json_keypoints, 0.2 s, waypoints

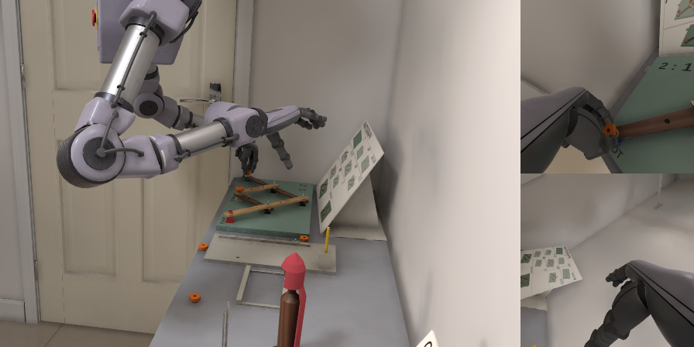R 351 -149 346, 70 8 -71, 60 48 64, 96, tips 15 -12 123, 26 105 124, 5 106 125, -16 106 122, -40 102 103. L 423 533 58, -1 0 -100, -71 -71 1, 18, tips 15 -32 124, 22 -64 125, 5 -64 124, -11 -40 60, -27 -38 54. Base. Camera -109 -1347 690, 28 91 -31, 96 -28 6
{"right": {"points": [266.6, -158.4, 430.8, 316.2, -176.8, 308.5, 385.3, -121.0, 383.1], "thumb": [15.0, -12.1, 123.1], "index": [25.9, 105.5, 124.4], "middle": [5.0, 106.4, 125.3], "ring": [-16.1, 106.2, 121.7], "little": [-39.7, 102.0, 103.2]}, "left": {"points": [424.1, 532.2, 178.1, 409.3, 519.4, 58.3, 435.8, 546.0, 58.0], "thumb": [15.5, -31.5, 123.7], "index": [22.0, -64.5, 125.2], "middle": [5.0, -63.8, 124.4], "ring": [-11.4, -40.1, 59.6], "little": [-27.2, -38.0, 54.3]}, "base": [0.0, 0.0, 0.000]}

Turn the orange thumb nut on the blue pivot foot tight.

{"right": {"points": [266.5, -158.4, 430.8, 316.2, -177.0, 308.5, 385.3, -121.3, 383.2], "index": [25.9, 105.4, 124.4], "middle": [5.0, 106.3, 125.3], "ring": [-16.1, 106.2, 121.8]}, "left": {"points": [422.8, 533.5, 178.1, 411.4, 529.2, 58.2, 432.5, 537.6, 58.0], "thumb": [16.5, -46.5, 118.7], "index": [21.0, -55.5, 122.7], "middle": [5.0, -56.8, 122.0], "ring": [-11.4, -40.6, 58.0], "little": [-27.2, -39.1, 52.3]}, "base": [0.0, -0.1, 0.000]}
